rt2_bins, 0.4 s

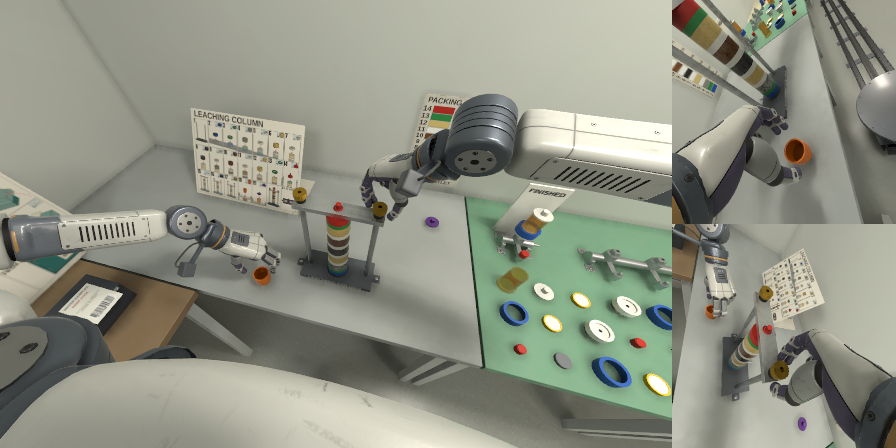R 463 15 302, 0 0 -100, 56 83 0, 36, tips 15 21 124, 23 72 125, 7 73 125, -10 41 66, -22 40 59. L 373 302 74, 0 0 -100, -36 93 0, 64, tips 15 -8 124, 24 -87 125, 6 -87 126, -10 -40 66, -21 -39 60. Base. Head 15 51. Camera 124 19 654, 61 16 -78, 26 -97 0

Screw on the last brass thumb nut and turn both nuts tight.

0 128 128 128 128 128 128 159 128 128 128 128 128 128 128 128 128 128 127 129 129 128 129 128 128 128 128 128 128 84 128 128 128 128 128 128 128 128 128 128 128 128 128 128 128 128 128 128 128 128
